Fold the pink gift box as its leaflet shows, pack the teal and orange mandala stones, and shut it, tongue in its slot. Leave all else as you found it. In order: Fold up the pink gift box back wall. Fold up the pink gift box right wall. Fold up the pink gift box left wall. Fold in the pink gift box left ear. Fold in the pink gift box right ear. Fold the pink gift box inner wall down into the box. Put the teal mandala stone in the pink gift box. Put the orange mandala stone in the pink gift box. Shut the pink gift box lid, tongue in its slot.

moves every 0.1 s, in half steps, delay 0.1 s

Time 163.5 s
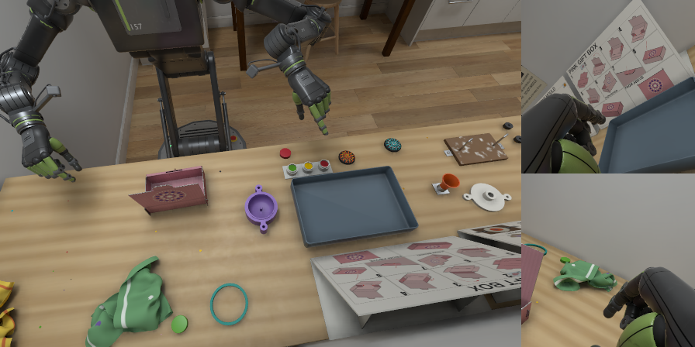C559 R376650343545585474523461411020t515522624i515571625m506544574r490540566l479539560e303641434 L534636374531591473457539581066t515509624i515398625m506457574r490460566l479461559e543625472

L567476522509472478500
L567476525509470478500
L569476523508470476500e509478495
L567476522506472478500e506480492
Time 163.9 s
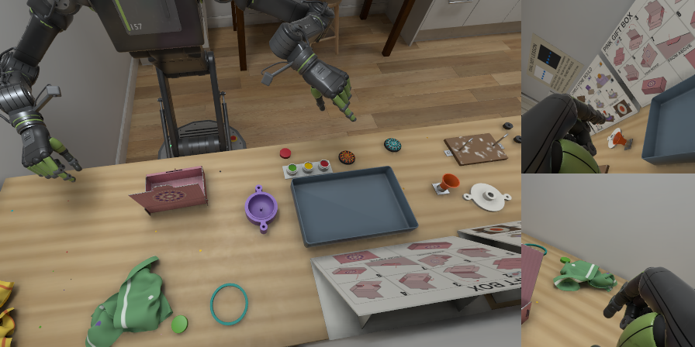C559 R376650343545585474523461411020t515522624i515571625m506544574r490540566l479539560e303641434 L551630380552585489445543572066t515509624i515398625m506457574r490460566l479461559e545621470

L564478522508474479500
L539486515505484487500
L514492506500494494500
hold
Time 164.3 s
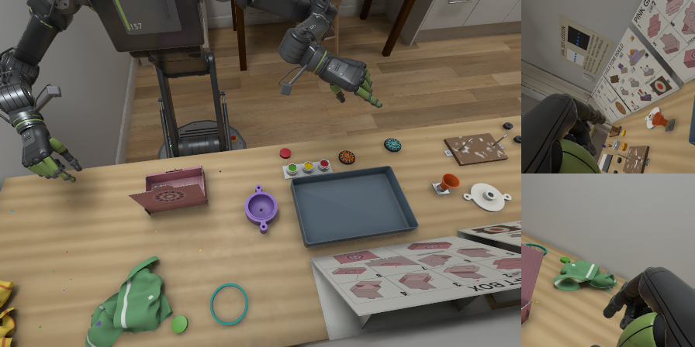C559 R376651343545585474523461411020t515522624i515571625m506544574r490540566l479539560e303641434 L564626384563577502440548564066t515509624i515398625m506457574r490460566l479461559e546618469

hold
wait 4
R500498503
hold
R499498501
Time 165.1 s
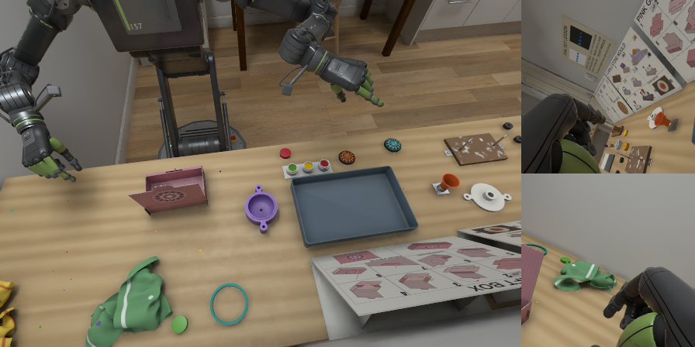C559 R376650343545585474523461411020t515522624i515571625m506544574r490540566l479539560e303641434 L565626384564577502440548564066t515509624i515398625m506457574r490460566l479461559e546618469

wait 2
Lt500501500i500499500
Lt500502499i500497499
Lt500503499
Li500497499
Li500498499
Lt500501500
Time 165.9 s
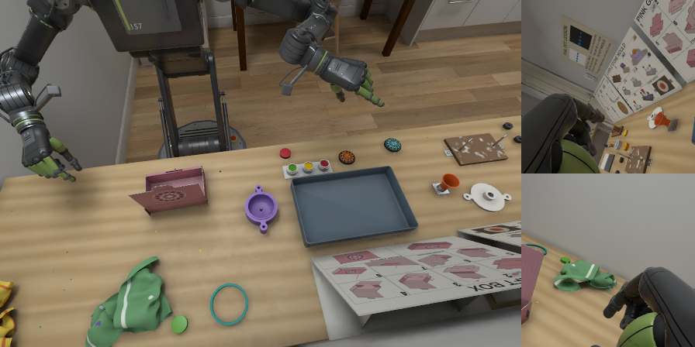C559 R376650343545585474523461411020t515522624i515571625m506544574r490540566l479539560e303641434 L565626384564577502440548564070t515511623i515395624m506457574r490460566l479461559e546618469

L499498501
hold
R504498502499498501500t500494500i500507500 L494500500501502499500t500489501i500506500
R527500505496486507500t500482500i500519500 L475508496506514500500t500488501i500510500
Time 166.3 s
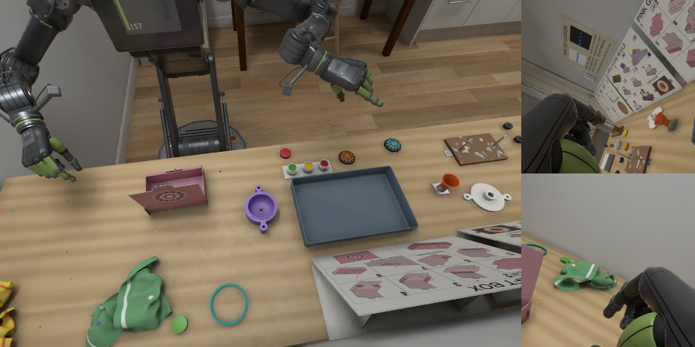C559 R376650343545585474523461411020t515522624i515571625m506544574r490540566l479539560e303641434 L565626384564577502440548564070t515512623i515398625m506457574r490460566l479461559e546618469

R552502511490474512500t500481500i500519500 L452518490511528503500i500510500
R563502512488470517500t500486500 L442522488514534503500t500489501i500508501m500500499r500500499
R566502512487470518500 L441522487514534503500t500497500i500502500m500499500r499500500
R566502512487468518500 L441522487511534503500i500499500m500500501
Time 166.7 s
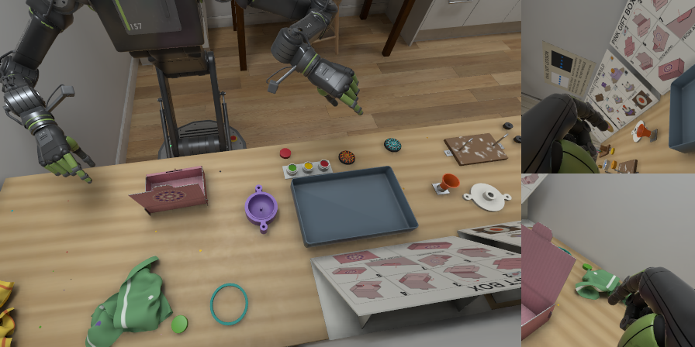C559 R387651345541588475543458420049t515503624i515591625m506544574r490540566l479539560e305641429 L555630382563578496454542578048t515497625i515410626m506457574r490460565l479461559e546617471

R563502512488468517500 L439522488511534503500m500500501r500500501
R563502512487470515500 L439522488514536503500i500499500
R563502512487470515500 L441522487514536503500
R565502513488468517500 L441522487513534505500
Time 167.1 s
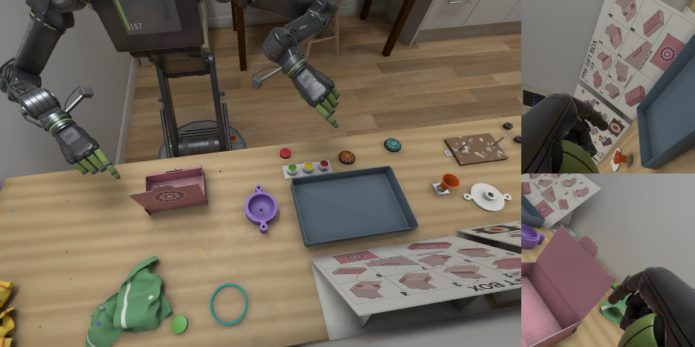C559 R401652348535590475565458437050t515502624i515591625m506544574r490540566l479539560e310642420 L542635379559580488475532591050t515498624i515409626m506456575r490460566l479461559e546616472

R563502512488468517500 L440522486513534505500
R563502512488470517500 L440522486513534505500
R565500513488470517500 L439522488513534505500
R565502513488468517500 L441520490511536503500
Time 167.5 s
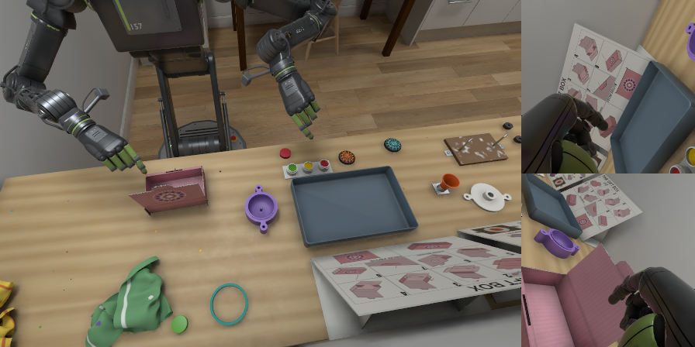C559 R415653350529592475582463458050t515502624i515591625m506544574r490540566l479539560e319641410 L529641375553583482498523597050t515498624i515409626m506456575r490460566l479461559e546618470

R565502513487468515500 L441522487513536502500
R562502513487470515500 L441522487514534503500
R562500513488470517500 L441522487513534505500
R562500513488470517500 L442520488513534505500
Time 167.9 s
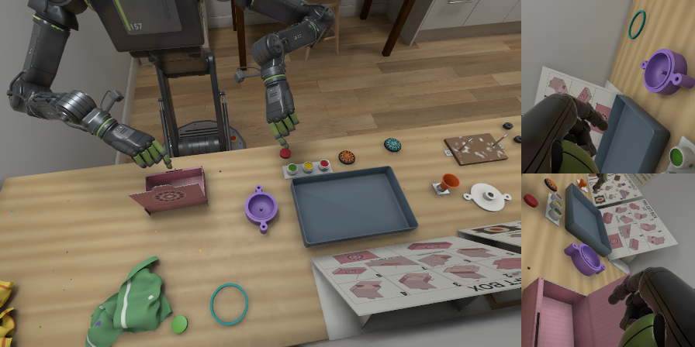C559 R429654352524593472594471482050t515502624i515591625m506544574r490540566l479539560e329640401 L516646372547586477523513596050t515498624i515409626m506456575r490460566l479461559e544621467

R563502514487468515500 L441520487513534505500
R563502514485468517500 L441520487513534505500
R563502512487470518500 L441522487511536503500
R565500513488470517500 L441522487511536503500
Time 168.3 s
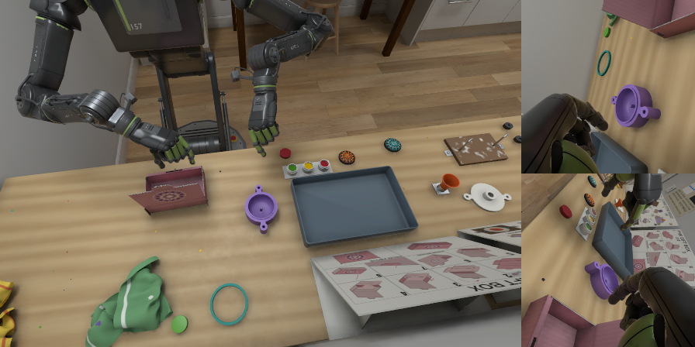C559 R443655355518593468598483507050t515502624i515591625m506544574r490540566l479539560e341637392 L504651369538589475547505588050t515498624i515409626m506456575r490460566l479461559e542625461

R563502514487470515500 L445520489511532503500
R560502514487470515500 L463510493508520503500
R556502513490472515500
R537498510493482510500 L497498503500500500500
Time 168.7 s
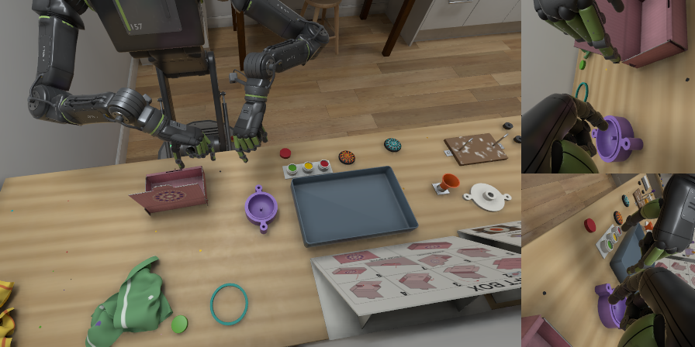C559 R456656357515592463595497530050t515502624i515591625m506544574r490540566l479539560e356632386 L494655366532591475563500578050t515498624i515409626m506456575r490460566l479461559e539629455

L500498503
hold
hold
hold
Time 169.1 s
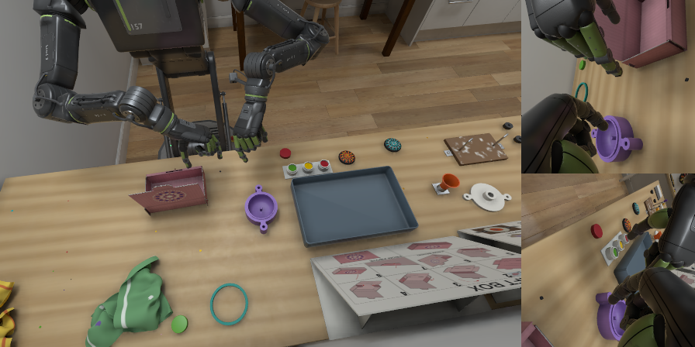C559 R460656358514591462594500535050t515502624i515591625m506544574r490540566l479539560e361630385 L494655367532591475563500578050t515498624i515409626m506456575r490460566l479461559e539629455

hold
B500502500
B499507500
B498514500
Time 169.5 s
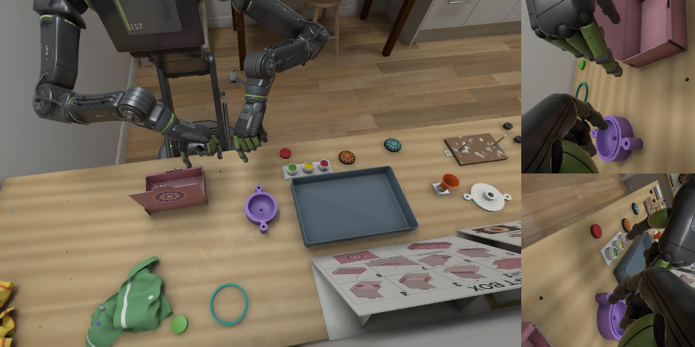C559 R460656358514591462594500535050t515502624i515591625m506544574r490540566l479539560e362630385 L495655366532591475563500578050t515498624i515409626m506456575r490460566l479461559e540629455

B497522500
B496530500
B495537500
B494543500
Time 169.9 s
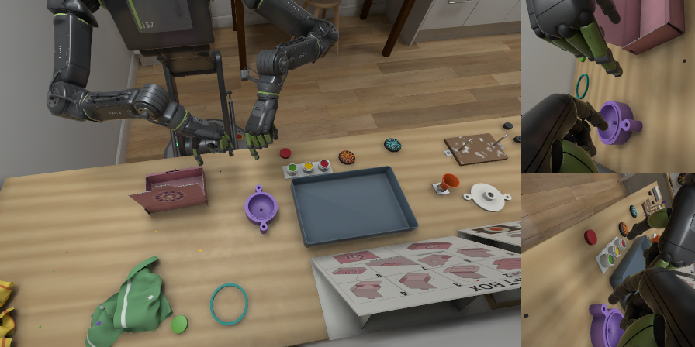C559 R470656361514591462594500535050t515502624i515591625m506544574r490540566l479539560e370630387 L505655369532591475563500578050t515498624i515409626m506456575r490460566l479461559e548628457

B493548500
B493553500
B492556500
B492559500
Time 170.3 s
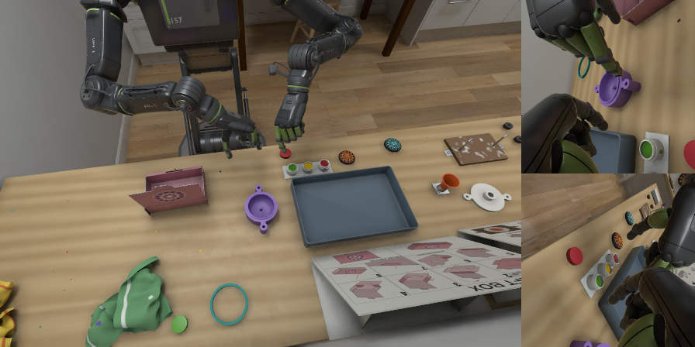C559 R491656367514591462594500535050t515502624i515591625m506544574r490540566l479539560e390630393 L526655376532591475563500578050t515498624i515409626m506456575r490460566l479461559e568628463

B491561500
B491562501
B491562501
B492562500
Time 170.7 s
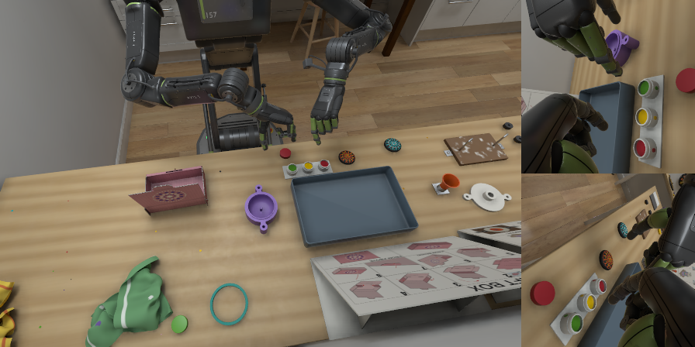C559 R517656374514591462594500535050t515502624i515591625m506544574r490540566l479539560e415630401 L552655383532591475563500578050t515498624i515409626m506456575r490460566l479461559e593628471

B492560500
B492556500
B493552500
B494547500
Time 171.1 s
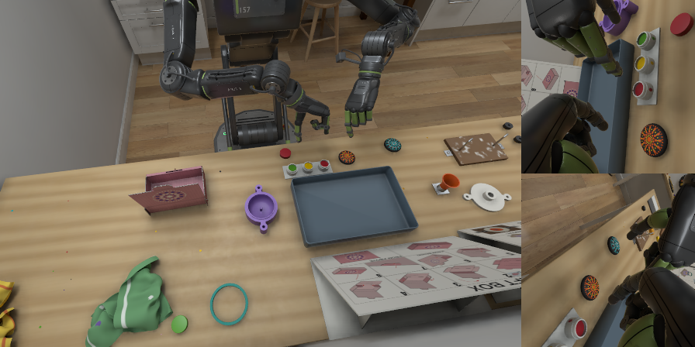C559 R541656381514591462594500535050t515502624i515591625m506544574r490540566l479539560e440630408 L576655390532591475563500578050t515498624i515409626m506456575r490460566l479461559e618629478

B494542500
B495536500
B496529500
B497522500
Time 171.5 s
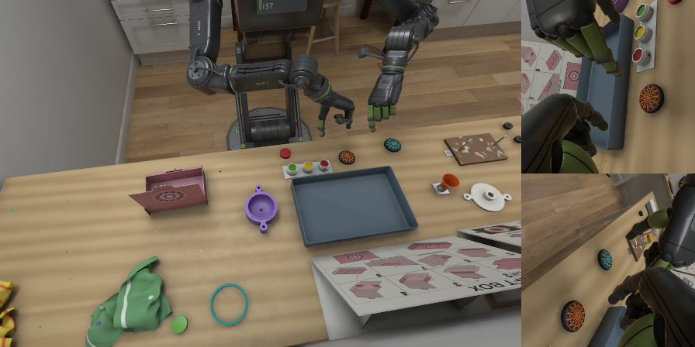C559 R556656386514591462594500535050t515502624i515591625m506544574r490540566l479539560e458630413 L591655395532591475563500578050t515498624i515409626m506456575r490460566l479461559e636629483

B498514500
B499506500
hold
hold
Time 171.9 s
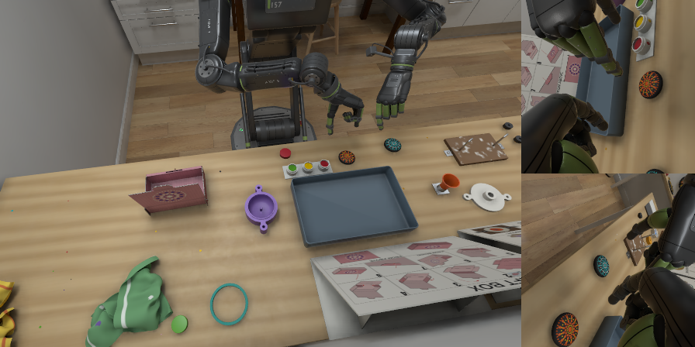C559 R563656388514591462594500535050t515502624i515591625m506544574r490540566l479539560e464630415 L598655397532591475563500578050t515498624i515409626m506456575r490460566l479461559e642629484

hold
hold
R514524495 L520522498
R524550488 L536546494
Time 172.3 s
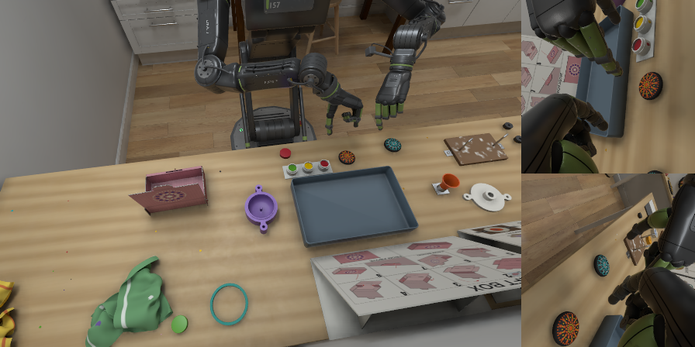C559 R563656387514591462594500535050t515502624i515591625m506544574r490540566l479539560e464630415 L598655396532591474563500578050t515498624i515409626m506456575r490460566l479461559e642629485

R530562485 L543558493
R529560484 L543556493
R523556484 L538554494
R519552485 L534552492
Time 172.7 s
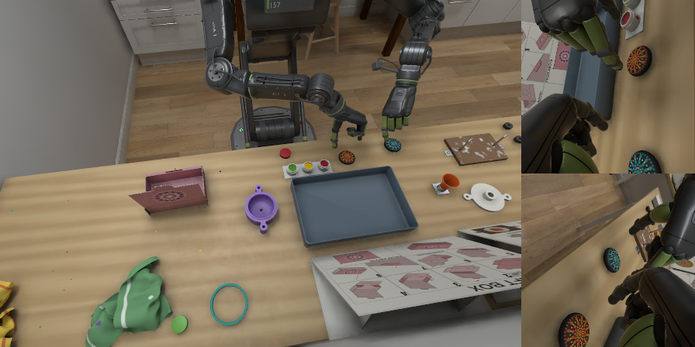C559 R570670384514592462594500535050t515502624i515591625m506544574r490540566l479539560e471633417 L607668395532591475563500578050t515498624i515409626m506456575r490460566l479461559e643629490

R513544485 L526546492
R508542485 L517542492
R503534489 L510536493
R500528492 L506530495
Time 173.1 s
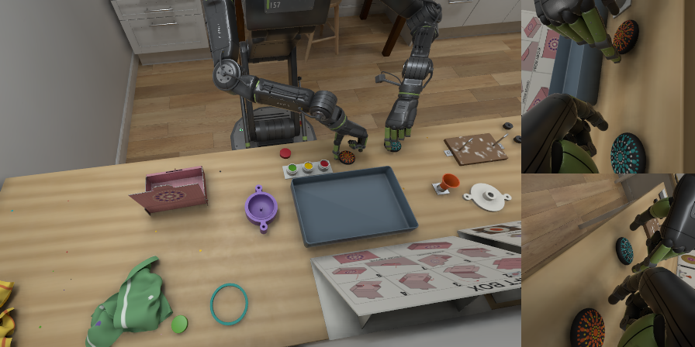C559 R572680380514591462594500535050t515502624i515591625m506544574r490540566l479539560e476636419 L612679393532591475563500578050t515498624i515409626m506456575r490460566l479461559e643630492

R499522499 L503524497
R499518501 L500520500
R499510501
L497506503
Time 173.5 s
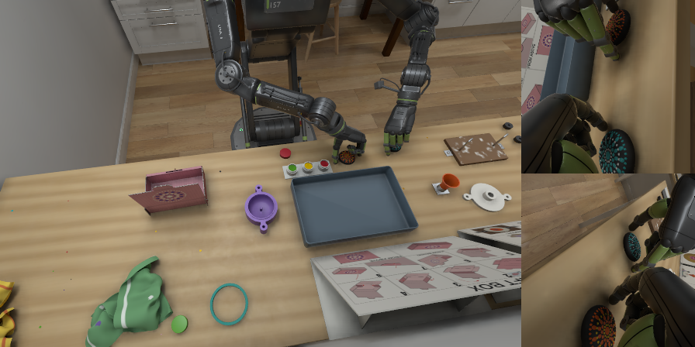C559 R573684380515591462594500535051t514501624i515591625m506544574r490540566l479539560e477637421 L613683392532591474563500578050t515498624i515409625m506456575r490460566l479461559e641633492

Ri501501500
Rt501502500
Rt501507500i501495500 Lt501494500i501504500
R497504500 L499502501
R497500500 L499500501i501505500
Rt501507500i500494500 L500498503t501494500i501506500
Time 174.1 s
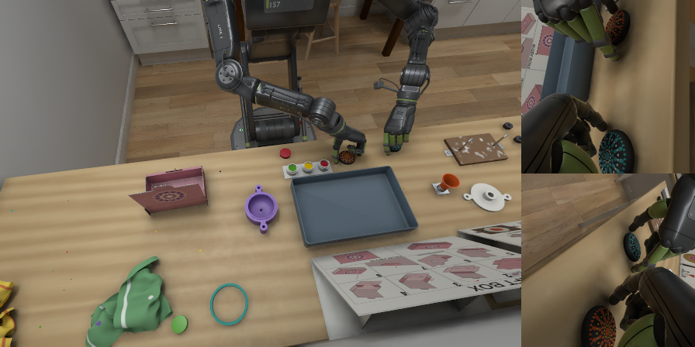C559 R573684380515591462594500535048t514504624i514589625m506544574r490540566l479539560e477637421 L613683392532591474563500578048t514496624i514410625m506456575r490460566l479461559e641633492

Rt501506500i500494500 Lt501494500
Rt501506500i500494500 Lt500494500i500506500
R496500501t501506501i501494501 Lt500495500i500506500
Ri501494501 Li500506500
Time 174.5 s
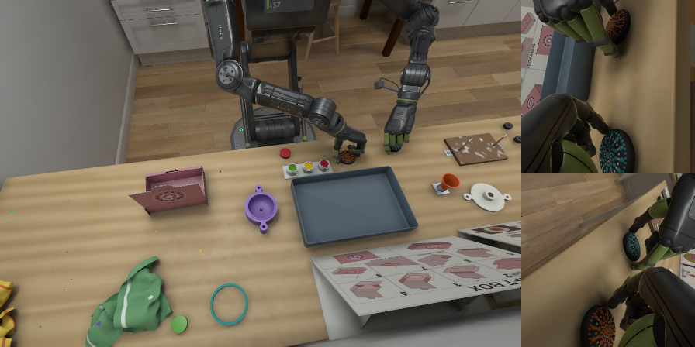C559 R573684380514591462594500535040t514509624i514584625m506544574r490540566l479539560e477637421 L613683392532591474563500578039t514490624i515415625m506456575r490460566l479461559e641632492

R496500501i501495500 Lt501496500i501506500
Rt501503500 Li501501500
Rt501503500i500494500 Lt501500500
Rt501499500i500499500 Lt501489499i501512499m500500498r500500498l500500499
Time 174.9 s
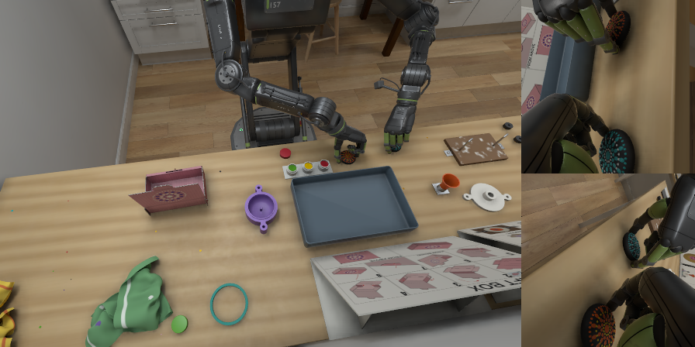C559 R573684380514591462594500535034t514513625i514579626m506544574r490540566l479539560e477637421 L613683392532591474563500578035t515487624i515418625m506456575r490460566l479461559e641632492

Rt502510499i502488499m500500499r500500499l500500499 Lt502478496i503525496m500500497r500500497l501500497
Rt503523496i503477495m500500497r500500497l501500497 Lt503469494i504533493m500500497
Rt503532493i504469492 Li504531493m500500497r500500497l501499497
R496500501m500500497r500500497l501501497 Lt503468492i504532492m500500497r500500497l501499497
Rt503532492i504468491m500500497r500500497l501500497 L497500503m500500497r500500497
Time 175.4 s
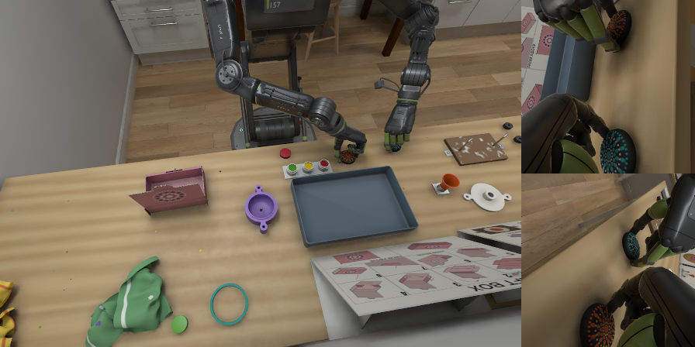C559 R573684380515591462594500535030t514515624i515577625m506544572r490540564l479539558e477637421 L613683392532591474563500578031t514485624i515421625m506456571r490460563l479461556e641632492

R496498501m500500497l501500498 L497498503m500500497r500500497l500500498
Rm500500497r500500497l500500498 Lm500500497r500500497l500500498
Rm500500497r500500497l500500498
Lm500500497r500499498l500499498
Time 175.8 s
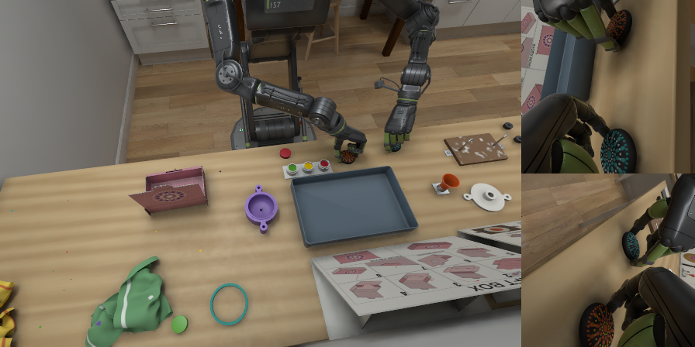C559 R573683380514591462594500535029t514516624i515576625m506544568r490540561l479539555e477637420 L613683392532591474563500578030t514484624i516421625m506456567r491460559l479460553e641632492

Ri504468490m500500497r500501498l500501498
hold
R497498503 L497496500t504468492m500499498r499499499l500499499
R497490503t504531492m500501498r499501499l500501499 L499488501
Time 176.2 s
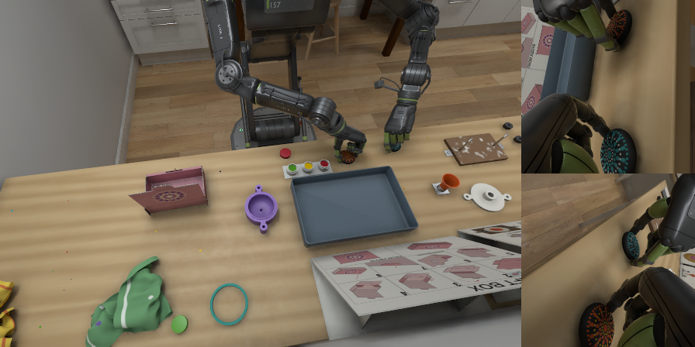C559 R573683380514591462594500535029t514516624i516576625m506544564r490541558l479540552e477637420 L613683392532591474563500578030t514484624i516421625m506456564r491459557l479459551e641632492

R499480501 L499478501
R500462503 L497462503r500499499
R498448504r500501499l500501499 L494446503
R496436507 L494432503
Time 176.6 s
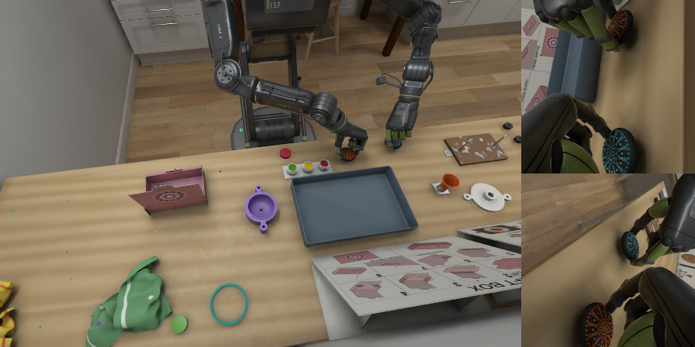C559 R573679380514591462594500535029t514516624i516576625m506545563r490541557l478541551e476636420 L613677392532591475563500578030t515484624i517422625m506455563r490458556l478458551e642631492

R493428507500502500500 L490424504
R483426508500506500500 L474426502500502500500
R467432509500508500500 L455436502501504501500
R445450508500514500500 L435456498500508500500
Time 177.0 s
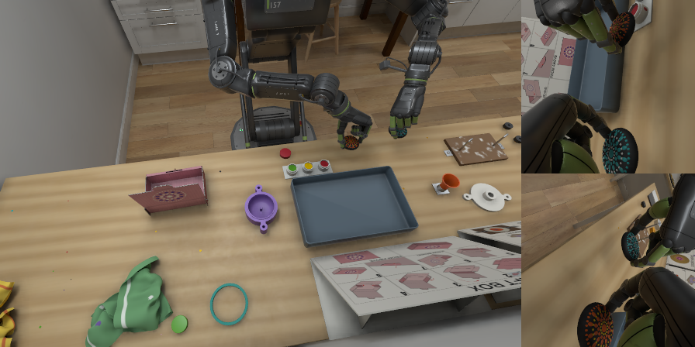C559 R570664381513591461595500532029t514516624i516576625m506545563r490542556l478542551e474632416 L609663393531591474563500577030t515484624i517422625m506455563r490458556l478458551e644626490

R426470506501520499500 L418478495500510500500
R418488506503524500500 L411494493501510501500
R415494506501526501500e426506509 L410500492501508501500
R415498506501526501500 L411502493501508501500
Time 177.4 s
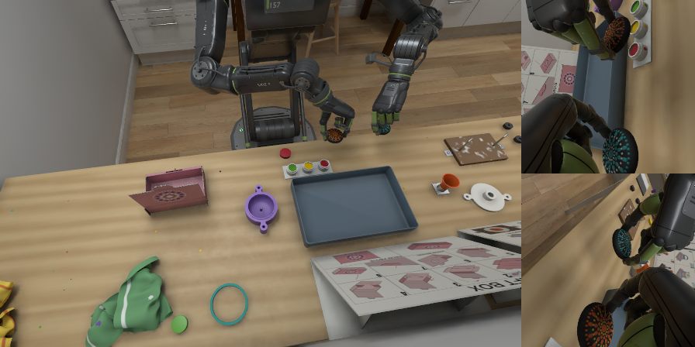C559 R554659382507592461598500517029t514516624i516576625m506545563r490542556l478542551e460632416 L592659391529592473568500573030t515484624i517422625m506455563r490458556l478458551e640631481

R415496506501526499500 L410500495501510501500t505468492i502531492r500499500
R415496506501524499500 L410500495500510500500
R414496505501524501500 L411500493500510500500
R414496505501526501500 L411502493501510501500
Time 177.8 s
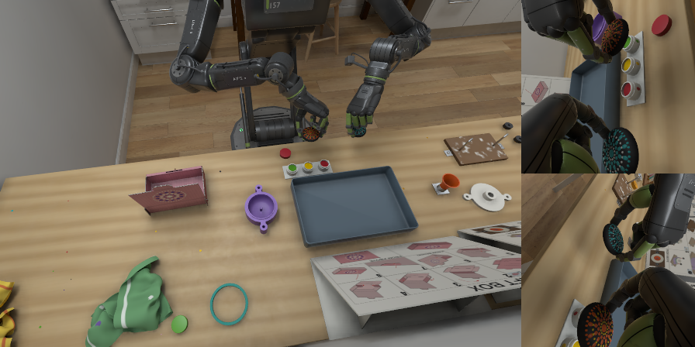C559 R538658383501592460600499501029t514516624i516576625m506545563r490542556l478542551e444634420 L576659389527592472573500569030t517484624i515422625m506455563r490457556l478458551e631638470

R414496505501526501500 L411502493501510501500t501469492
R414498505501524501500 L411500493499510501500
R416496505500524500500 L411500493499510501500
R416496505500526500500 L411500493501510501500
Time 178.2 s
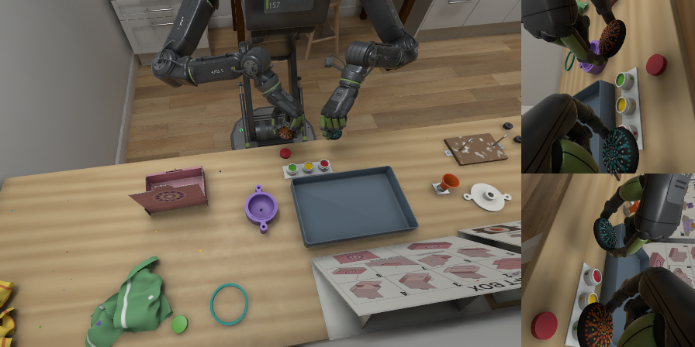C559 R517658384493592462598500480029t515516624i516576625m506545563r490542556l478542551e430633427 L554660387524592470578500563030t518484624i515422625m506455563r490457556l478458551e619642460

R416496505501526501500t505531492r500501500 L418502495501510501500t500469492
R415496503501526501500 L448500497
R416496505503526500500
R418496506500524500500
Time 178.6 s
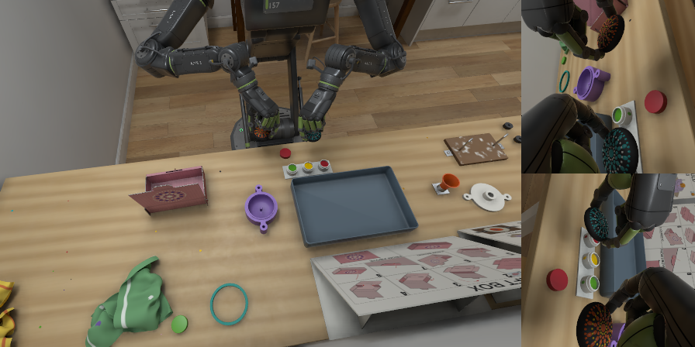C559 R498658384485592465592500461029t517516624i516575625m506545563r490543556l478542551e416631435 L540661386522593470581500558030t517484624i515422625m506455563r490457556l478458551e608644452

R423496506500522500500
R452498504501514501500
R484498501501506501500t501532492i503469491 Lt500469492
hold
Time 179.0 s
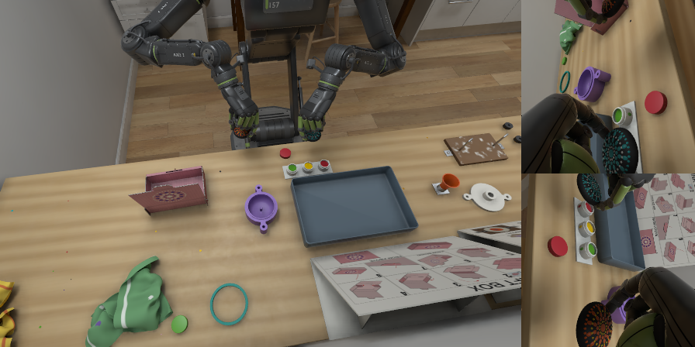C559 R485658385481593468586500449029t517516624i516575625m506545563r490543556l478542551e406626444 L540661386522593469581500558030t517484624i515422625m506455563r490457556l478458551e608644452

hold
hold
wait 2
R503496503 L503496503
hold
